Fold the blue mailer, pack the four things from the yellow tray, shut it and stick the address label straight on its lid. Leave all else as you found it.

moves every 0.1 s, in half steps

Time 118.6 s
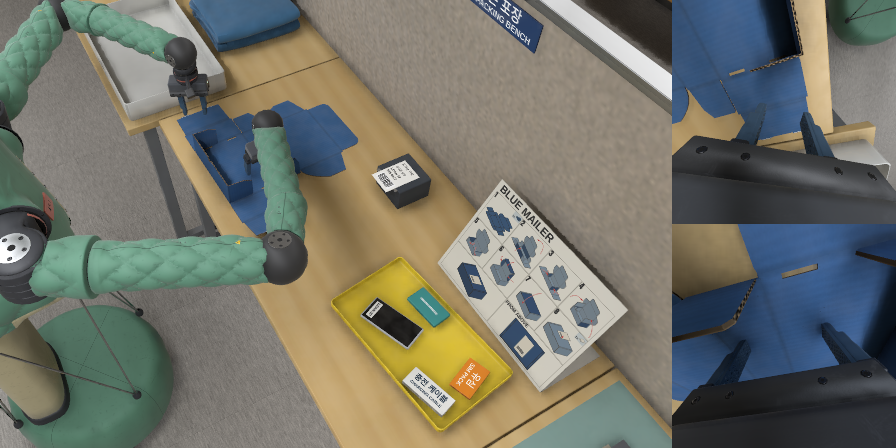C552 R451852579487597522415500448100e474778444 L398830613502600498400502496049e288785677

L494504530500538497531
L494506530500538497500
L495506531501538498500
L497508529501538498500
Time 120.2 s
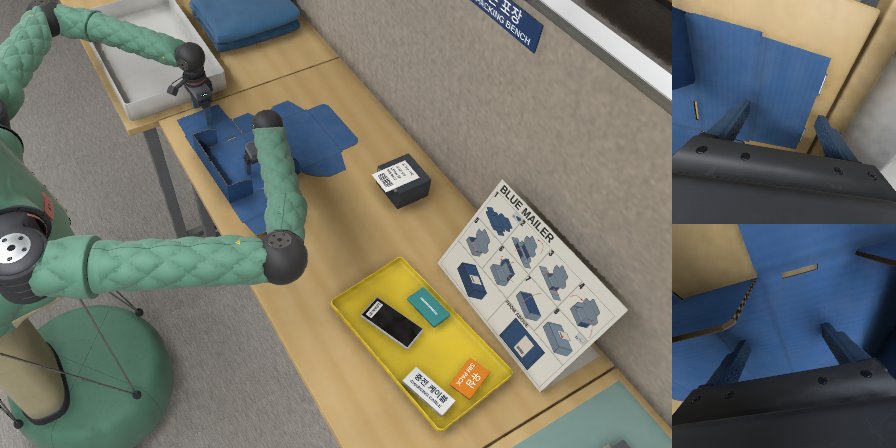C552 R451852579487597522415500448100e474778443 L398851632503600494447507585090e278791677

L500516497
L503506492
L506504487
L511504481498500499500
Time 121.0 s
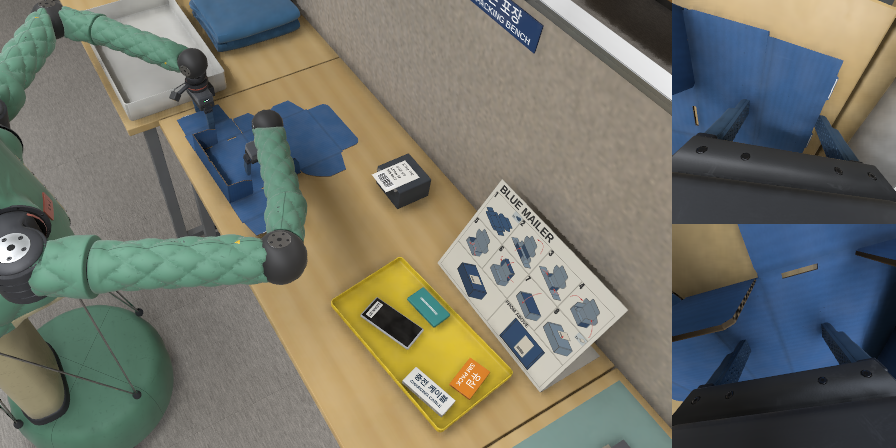C552 R451852579487597522415500448100e474778444 L400852630502600496447504585092e281792676

hold
L505500489493500495500
L506490492490502493500
L506478495487502491500
L507466493484500489500
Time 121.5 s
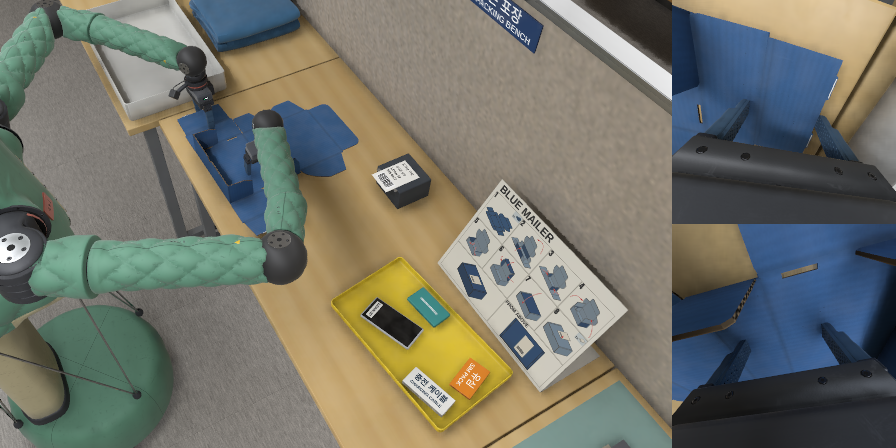C552 R451852579487597522415500448100e474778443 L400851630505600493447509585092e279792676

L507458490482500490500
L509452484485502490500e492486501
L513448478487502491500e499490502
L519448469489500492500e512494501
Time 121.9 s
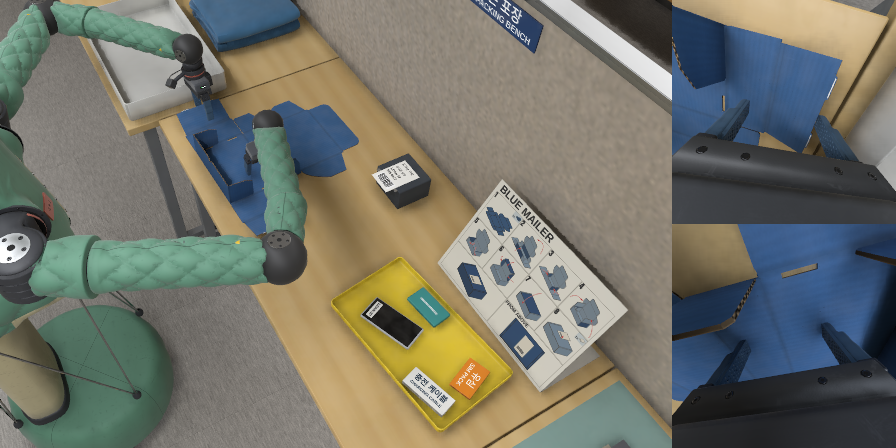C552 R451852579487597522414500448100e474778443 L401843629509598484448518583092e276789677

L524452463492500494500
L525464457
L527474455
L523484460
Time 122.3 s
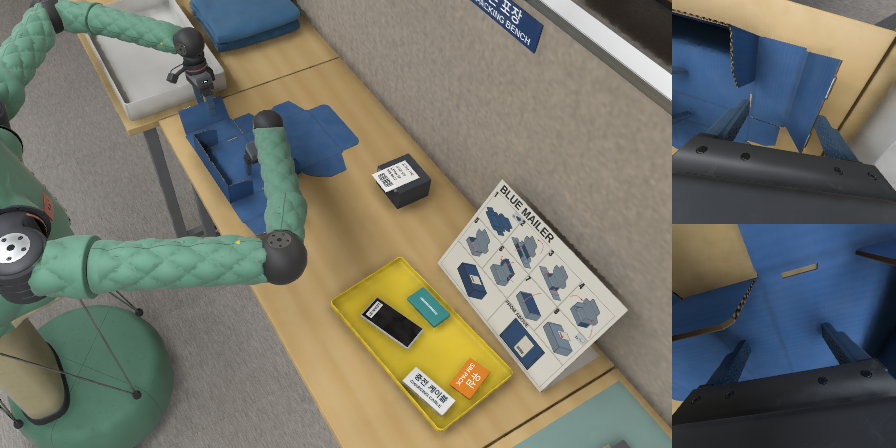C552 R451852579487597522414500448100e474778443 L405834622511598481448522583091e282788677

L517494473
L499504502500502497500
L483512525504502501500
L476510534508500506500
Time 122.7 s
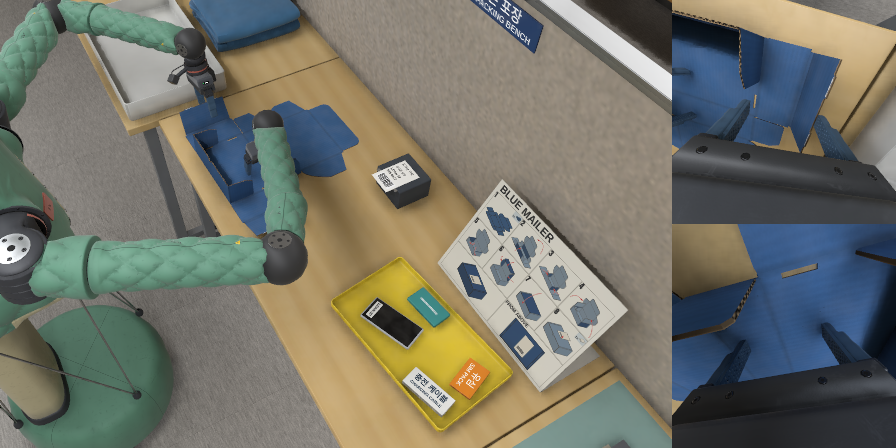C552 R451852579487597522414500448100e474778444 L406833620511598482448521583091e283788677

L486504534510500507465
L529504535511500505500
L572512536509500504500e577506495
L594520534505500503500e595508491
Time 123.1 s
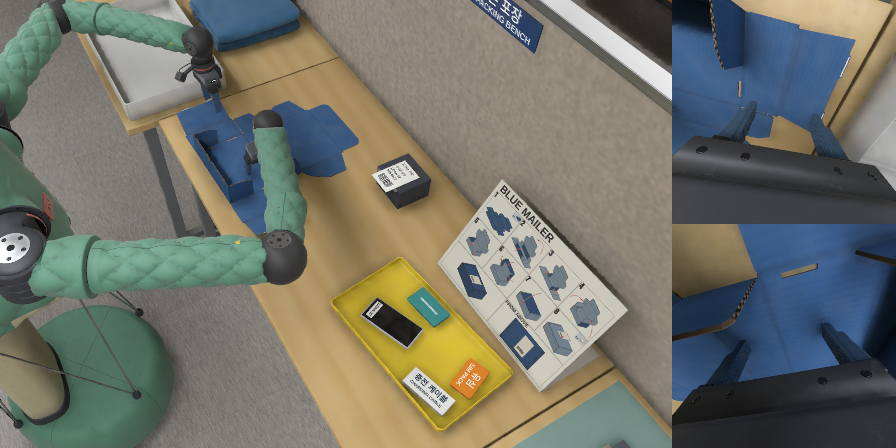C552 R451852579487597522414500448100e474778443 L411835629506599490448512584063e289788676

L594528529505500503500e594512488
L580548505506500502500
L563564483506500502500
L534558483504500501500
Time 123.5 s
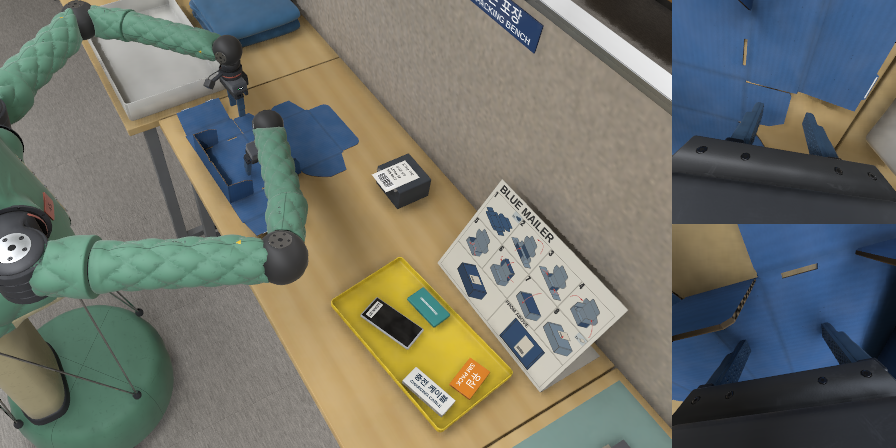C552 R451852579487597522414500448100e474778444 L428846631503600493447508585056e306792674

L512544489
L501524496
L501516496
L503506492
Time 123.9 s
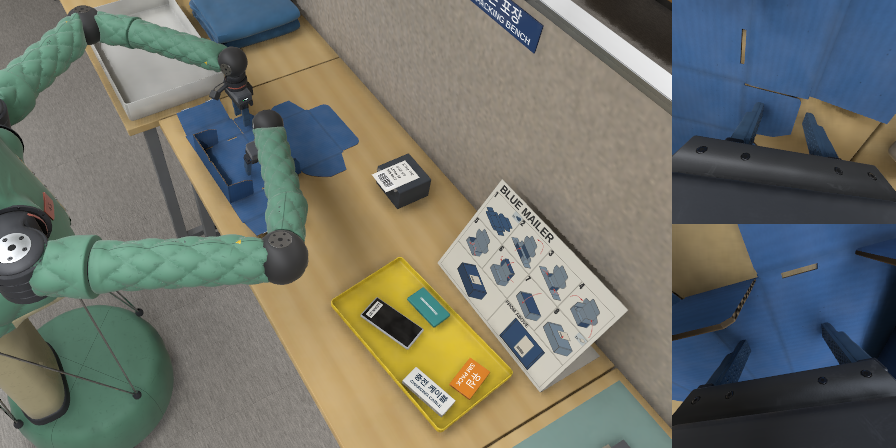C552 R451852579487597521414500448100e474777444 L430852630503600494448507585056e308794673

L506504487
L511504481
L513504478
L510504482
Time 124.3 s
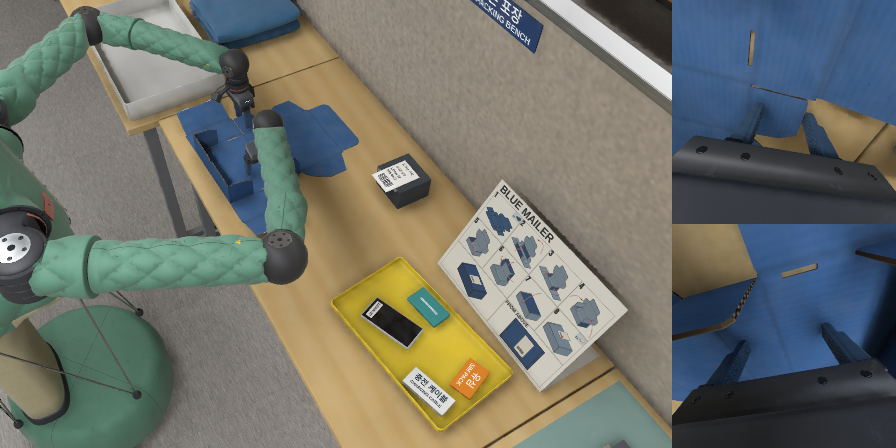C552 R451852579487597521414500448100e474778444 L431853628503600495447506585057e311795672

hold
hold
L503492492487502491500
L505480493476502486500
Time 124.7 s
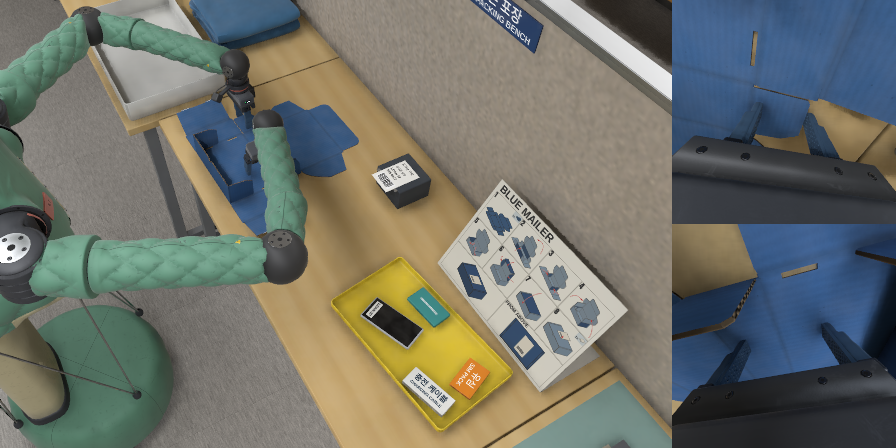C552 R451852579487597521414500448100e474777444 L431852628504600493447508585057e310795673

L505466493471500482500
L507454490472500480500
L509450484474500482500
L513448478477502484500
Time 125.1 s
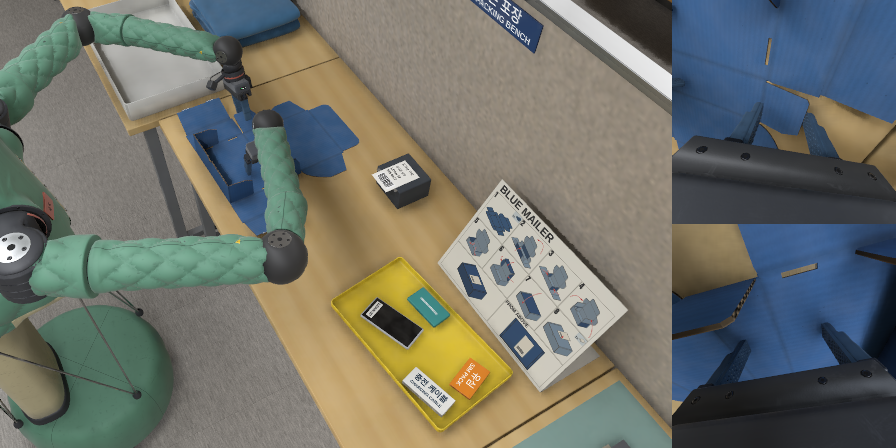C552 R451852579487597521414500448100e474777443 L432844627516595475450530581057e302796674

L517450468482502487500
L522454462487500491500e520500497
L529462452487500491500e528502495
L534472445485500490500e532508493
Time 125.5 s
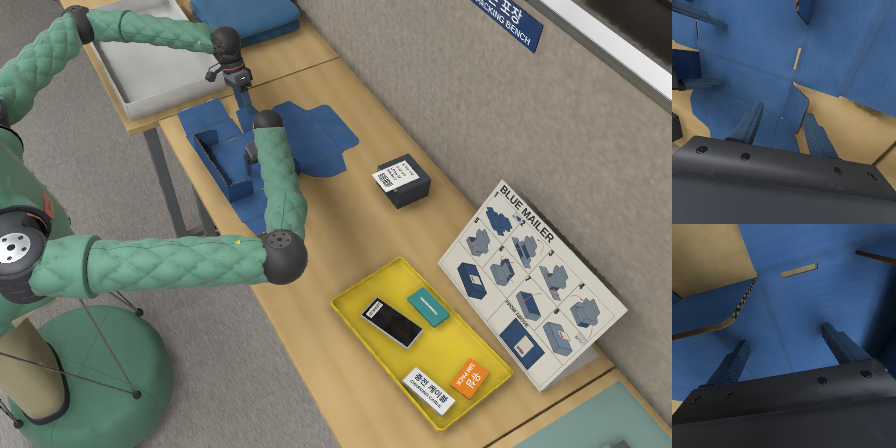C552 R451852579487597522414500448100e474778443 L436834621521591466452540578056e303795674

L535488439486502492500
L534494441490500493500
L532510444492500494500
L526524452493500495489
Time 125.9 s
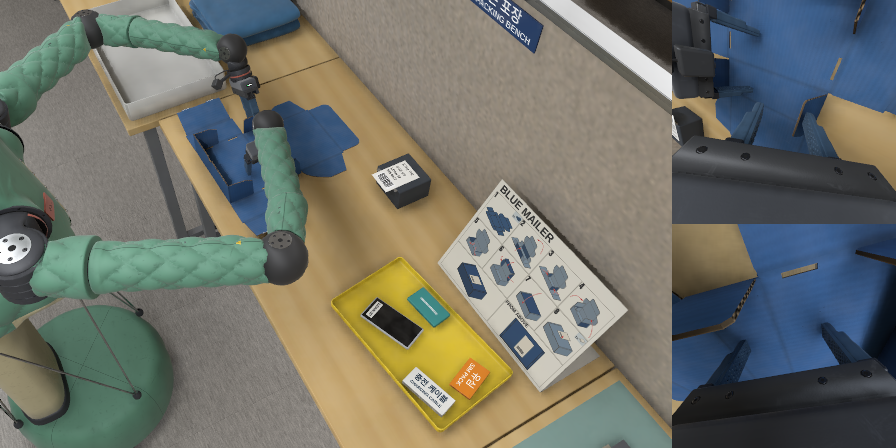C552 R451852579487597522414500448100e474778443 L443834609525587459454549574056e311798672

L520534465
L514540473
L510536482
L508530486
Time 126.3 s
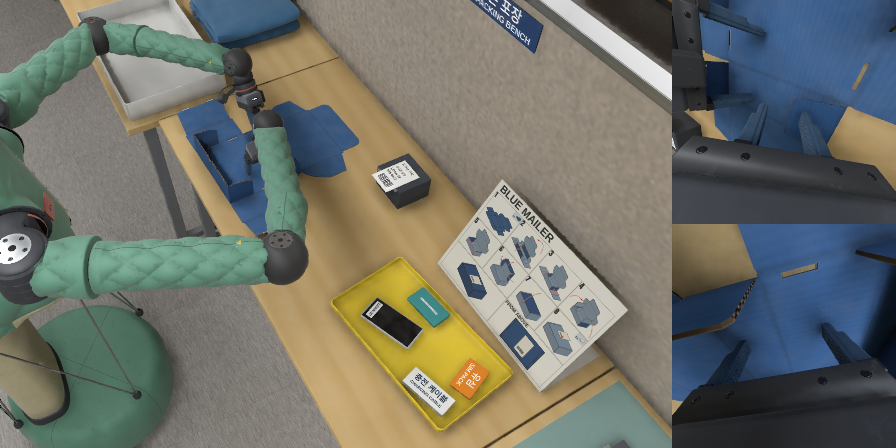C552 R451852579487597522414500448100e474778444 L447842603526587457455550574045e314803670

L504522491
L502514494
L500506497
hold
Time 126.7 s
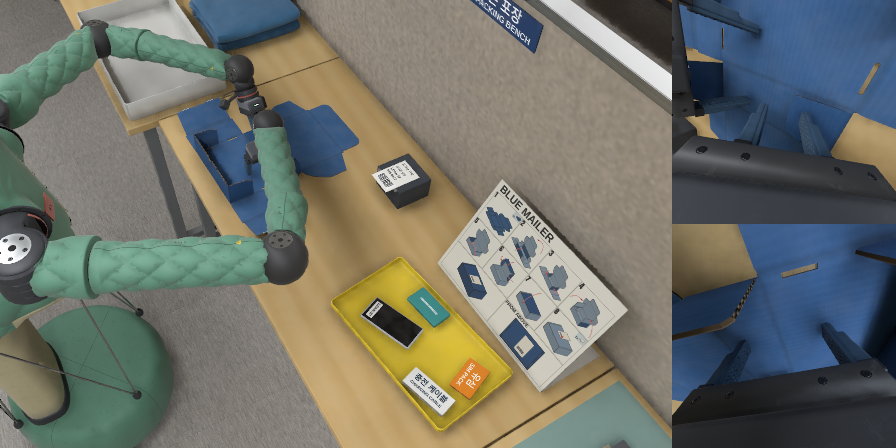C552 R451852579487597522414500448100e474778444 L448846602526587457455550574045e315805670

hold
hold
R494498498
R488478496500498500496 L500498497
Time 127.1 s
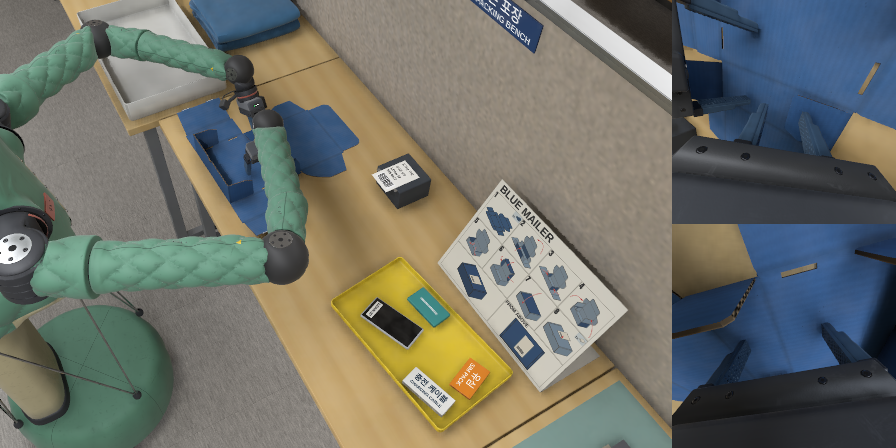C552 R451851579487597521414500448100e474777444 L448846602526586457455550574045e315805670

R458470487
R428476477
R415494472502500501496e500502500
R418508474502500501496e500506503
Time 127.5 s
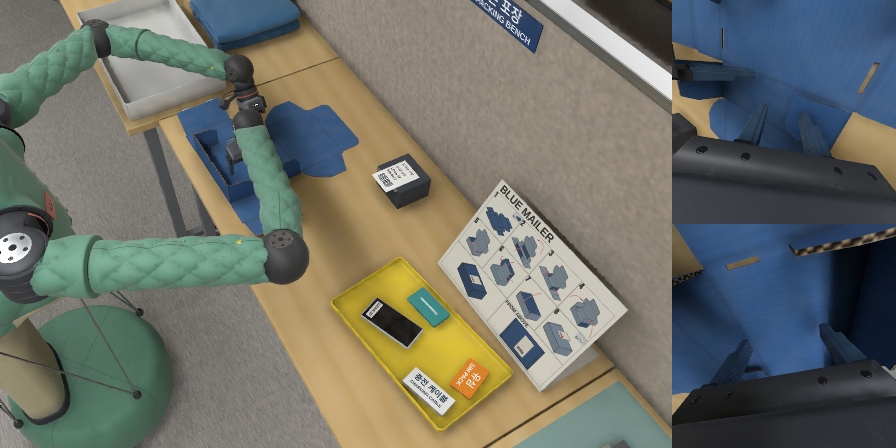C552 R438848576487597522415500448094e474775442 L448846602526587457455550574045e315804670

R447520485500500500496
R480528493
R498526499
R502522497 L501496498502500501500
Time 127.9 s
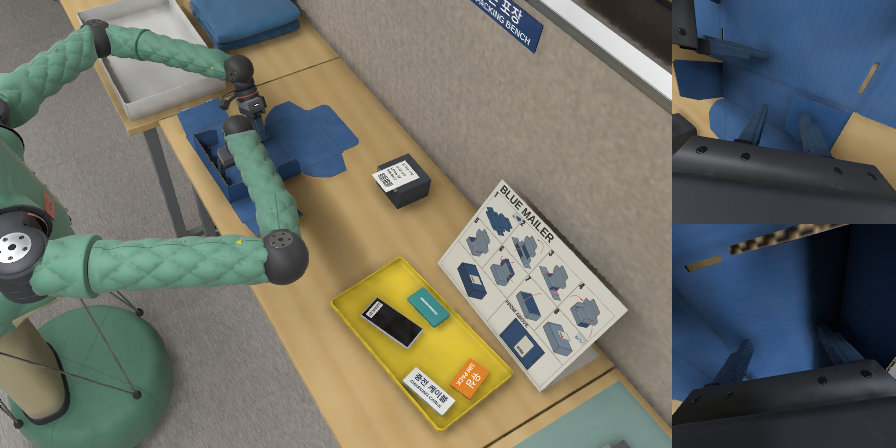C552 R431852574487597522415500448090e474776443 L448846602526587457455550574045e315804670

R502524497 L499482502513500506500
L497466508522500513500
L488454521529500518500
L479452534532500520500
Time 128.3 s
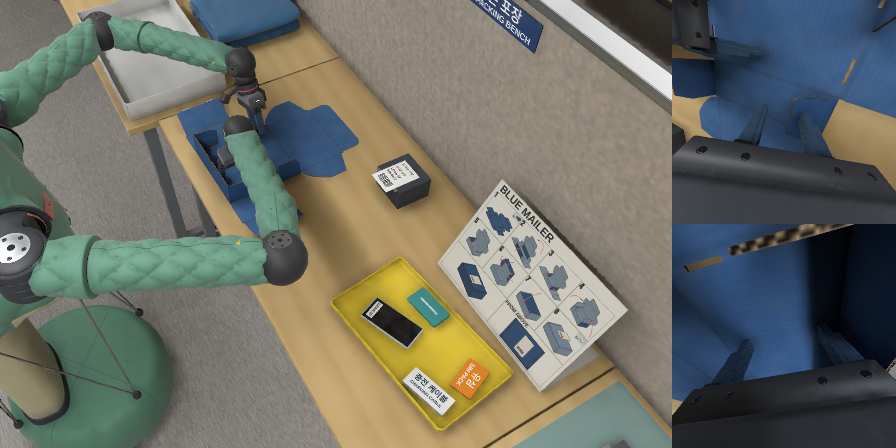C552 R431852574487597522415500448090e474777443 L446839606517595473451532581045e320797669

L471464545532500520500
L469482547529502521496
L478500541517502529500
L487512532504502537496e548486485
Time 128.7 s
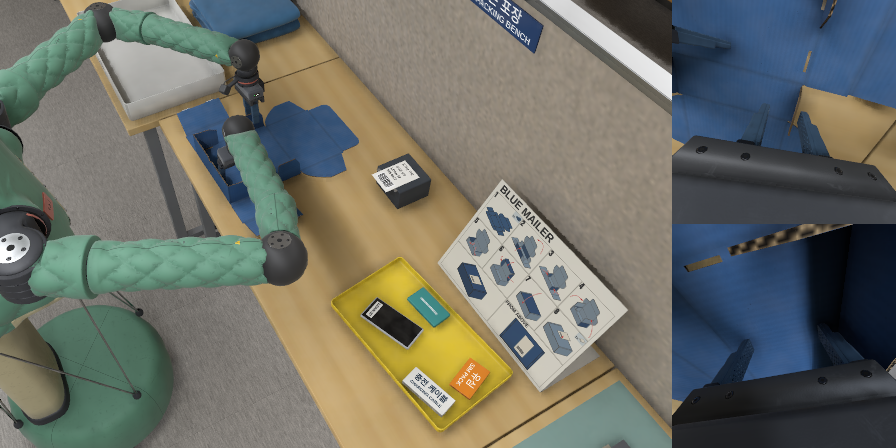C552 R431852574487597522415500448090e474777443 L440837615499599488448510585038e323789669

L492518526498502540500
L494516523497502535496
L495524514498502523500
L498530503500502507496
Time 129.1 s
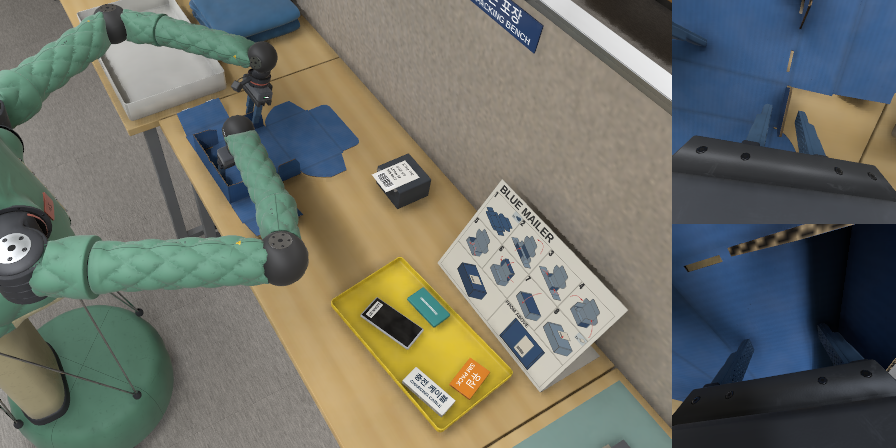C552 R431852574486597522415500448090e474777443 L439841619478597486448501585034e331788666

L498520499
L500504497500500500496
hold
L500498497500500500496
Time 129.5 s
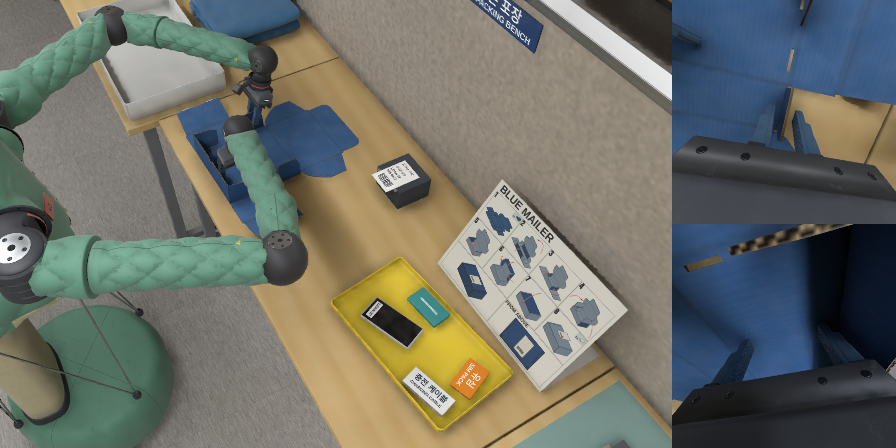C552 R431852574487597522415500448090e474777443 L439844619478596486448500586022e332790666

hold
L498498499502500501496
hold
L501496498500500500496
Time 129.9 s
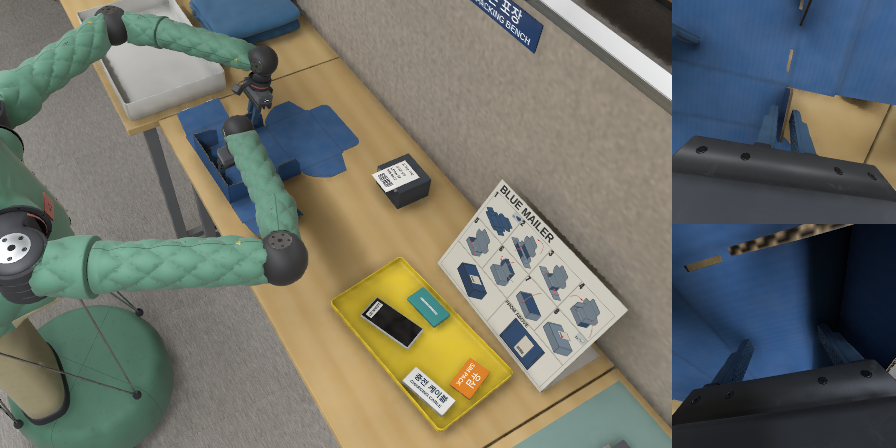C552 R431852574487597522415500448090e474777443 L439844619477596487448500586014e332790666

hold
L500498497500500500496
hold
L500498497501500498497
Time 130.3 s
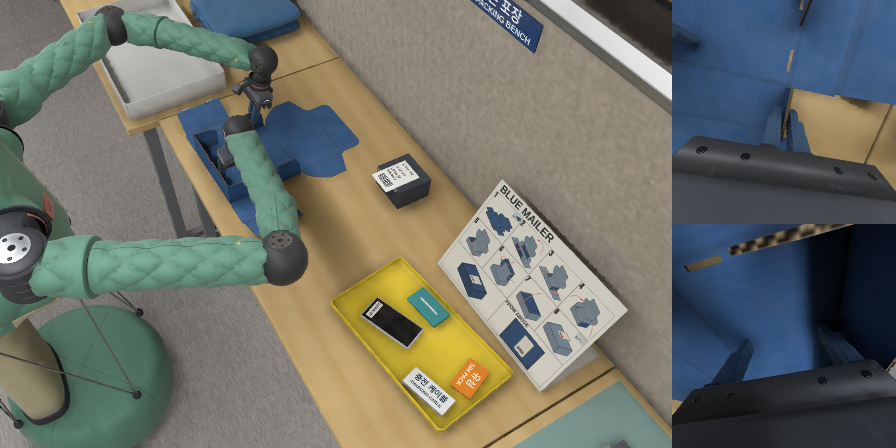C552 R431852574487597522415500448090e474777443 L439844619477596486448500586003e332790666

hold
L500498500500500500497
hold
hold
L498496499502500501506
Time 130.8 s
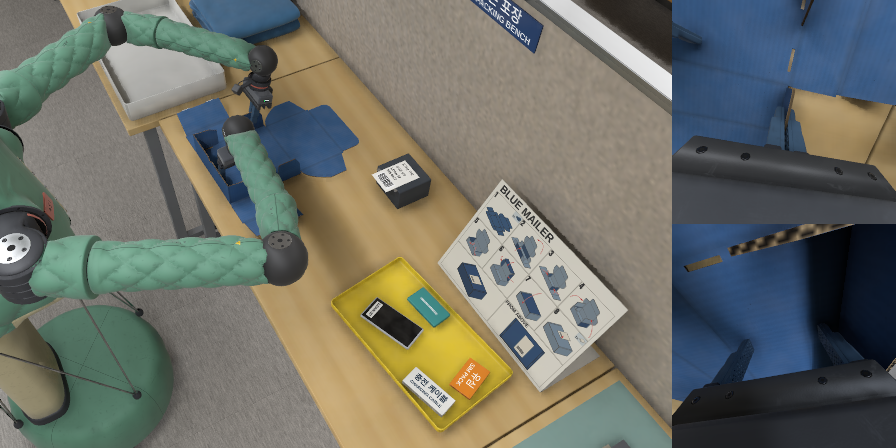C552 R431852574487597522415500448090e474777443 L439844619478597486448501585002e331790666

L493492495504500498500
L487488494506500492500
L479482488508500489500
L471480482509500487500
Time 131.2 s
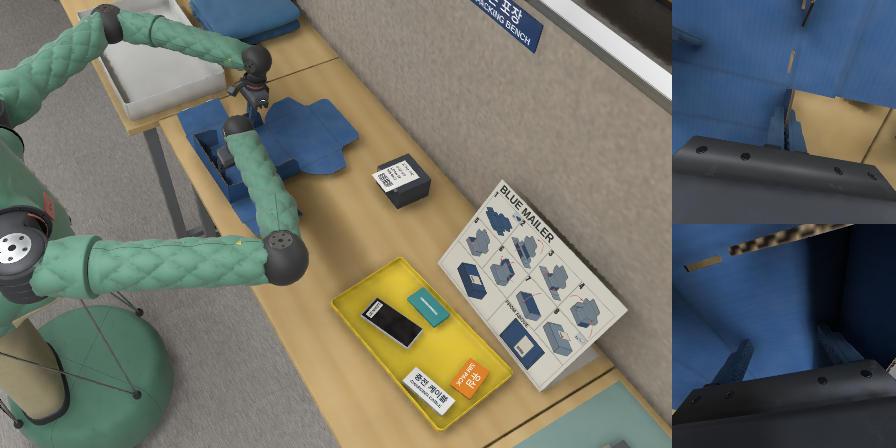C552 R431852574486597522415500448090e474777443 L438843618485598490448501585003e327789668

L464480477512502486500
L461484475510502485500
L459492471511502484500
L456498472513502482500
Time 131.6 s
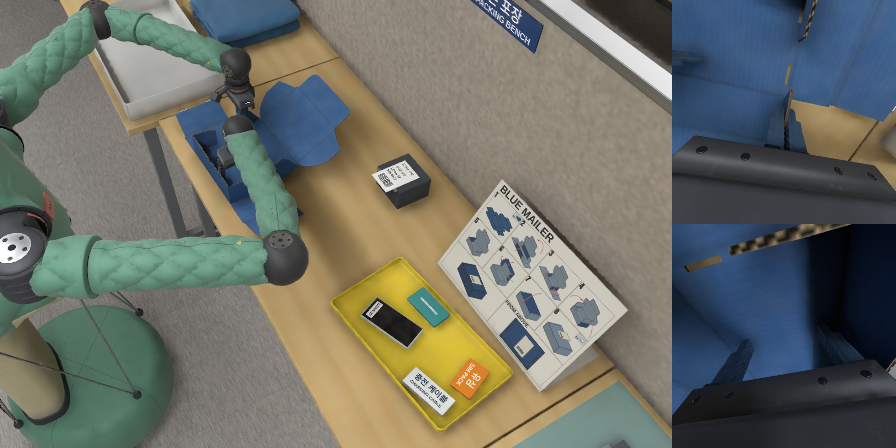C552 R431852574486597522415500447090e474777443 L432840615497600498447500585003e319788671

L456508472513502482500
L460516474513502482500
L461524475513502482500
L466530476511502484500
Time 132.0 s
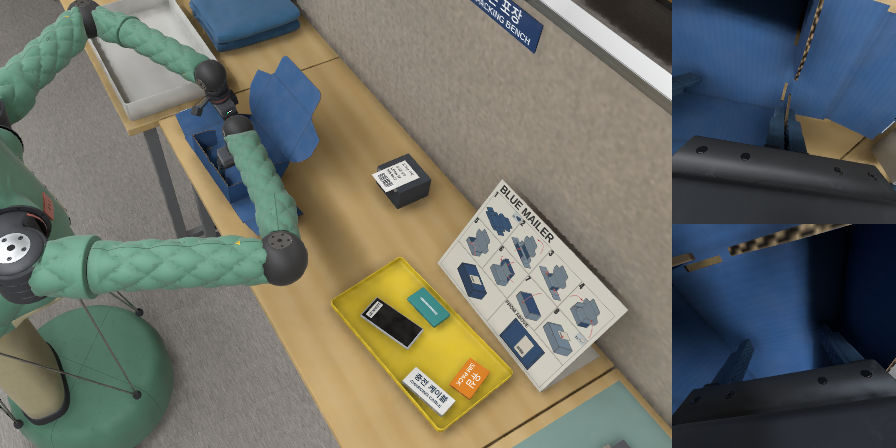C552 R431852574486597522415500447090e474777443 L424842610517598509447501585003e309789673

L472532480509502487500e480510503
L477532484508500489500e487510501
L486522488e496514499
hold
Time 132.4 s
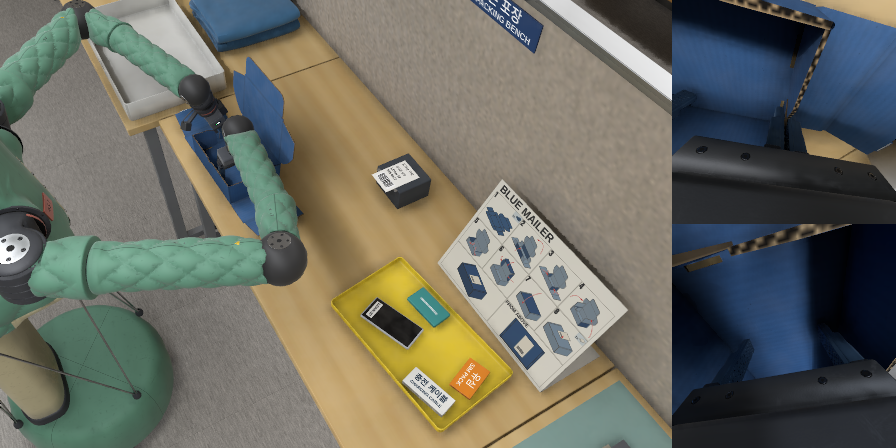C552 R431852574486597522415500447090e474777443 L420847607527595516448500585003e305791674

hold
hold
L495512497502502497490
R504516498 L493516495506500492500
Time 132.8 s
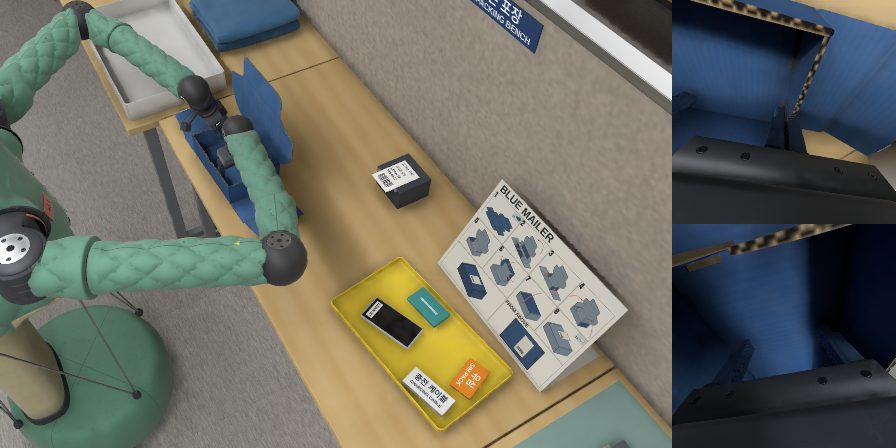C552 R431852574486597522415500447090e474777443 L419848607528594517448500585003e304791674

R504484498 L493518495507500490500
R505446496 L495518494506500492500
R508410479e500452476 L495516494
R510402458500500500460
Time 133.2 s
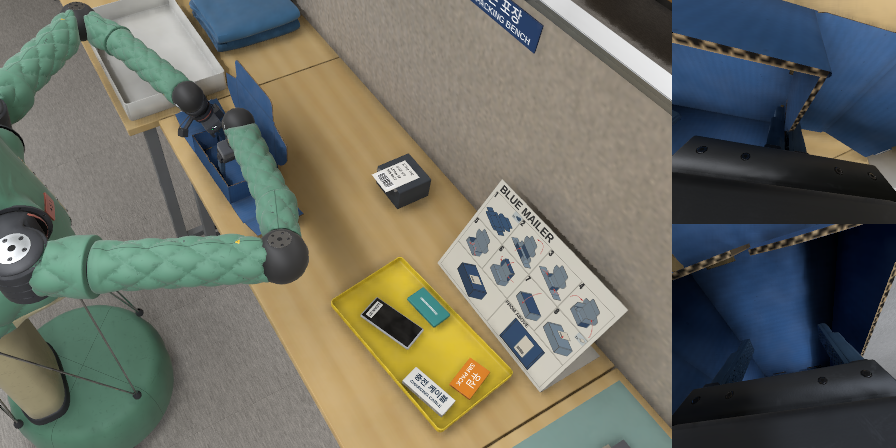C552 R432845573486597521415500448090e474772440 L419849607534592521447500585002e303792674

R514414452500488497460
R517438455501476496460 L496516495
R522462454499468494460
R524476451497464493460
